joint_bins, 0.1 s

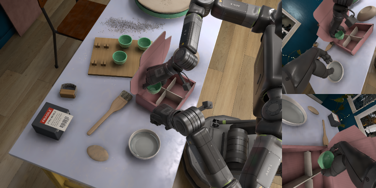R joints 103 8 -97 99 53 -78 63, 507 73 107, 13 -23 -97, 87 48 0, 45, tips 15 4 125, 15 84 125, 6 45 63, -10 42 56, -22 42 51. L joints 53 72 -21 122 90 -81 2, 424 288 192, 0 1 -100, -76 65 0, 20, tips 15 -29 125, 24 -64 125, 7 -64 126, -10 -40 66, -21 -39 59. Torso joints 192. Base. Camera 425 784 1114, 10 -54 -83, -97 -24 4

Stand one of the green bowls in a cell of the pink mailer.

128 128 128 128 128 127 129 79 129 129 128 128 128 128 128 128 128 128 128 128 128 128 128 128 128 128 128 128 128 128 54 128 128 128 128 128 128 128 128 128 128 128 128 128 128 128 128 128 128 128
